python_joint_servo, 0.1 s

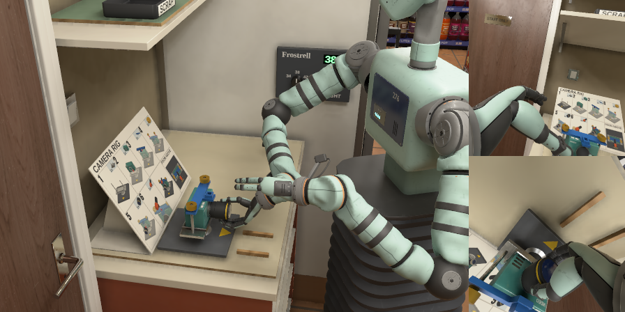R joints 55 25 -87 96 37 -108 -23, 483 -96 103, 93 -38 1, 8 17 -98, 42, tips 13 13 104, 18 67 105, 4 67 106. L joints 11 32 -18 130 46 -53 83, 433 89 295, 26 -86 -45, -95 -16 -25, 81, tips 13 10 103, 18 -89 104, 3 -89 105. Torso joints 392. Base. Camera 695 1131 952, -17 -86 -48, -98 20 -1
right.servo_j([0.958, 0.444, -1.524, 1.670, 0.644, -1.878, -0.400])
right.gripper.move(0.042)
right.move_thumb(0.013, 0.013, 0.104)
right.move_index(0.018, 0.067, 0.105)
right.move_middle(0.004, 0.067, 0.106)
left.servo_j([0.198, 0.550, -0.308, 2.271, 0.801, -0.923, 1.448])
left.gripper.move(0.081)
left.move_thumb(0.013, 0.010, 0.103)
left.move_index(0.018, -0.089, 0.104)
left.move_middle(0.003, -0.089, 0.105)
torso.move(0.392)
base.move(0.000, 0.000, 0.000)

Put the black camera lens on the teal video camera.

right.servo_j([0.901, 0.544, -1.531, 1.755, 0.313, -1.624, -0.164])
right.gripper.move(0.027)
right.move_thumb(0.015, 0.047, 0.093)
right.move_index(0.017, 0.044, 0.100)
right.move_middle(0.005, 0.052, 0.102)
left.servo_j([0.199, 0.549, -0.309, 2.269, 0.800, -0.923, 1.447])
